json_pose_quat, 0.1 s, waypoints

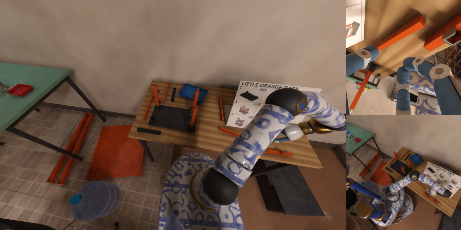R 323 -334 853, 7 61 -79, -99 11 0, 26, tips 0 -46 146, 8 4 147, -7 4 147. Base. Camera 13 157 1445, 58 4 -81, 7 -100 0
{"arm": {"position": [0.323, -0.334, 0.853], "rotation": [0.242, -0.633, 0.703, 0.216], "gripper": 0.026, "thumb": [0.000, -0.046, 0.146], "index": [0.008, 0.004, 0.147], "middle": [-0.007, 0.004, 0.147]}, "base": [0.000, 0.000, 0.000]}

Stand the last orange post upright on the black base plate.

{"arm": {"rotation": [0.237, -0.638, 0.701, 0.214], "gripper": 0.025, "thumb": [0.000, -0.045, 0.146], "index": [0.007, 0.004, 0.147]}, "base": [-0.018, -0.040, 0.000]}
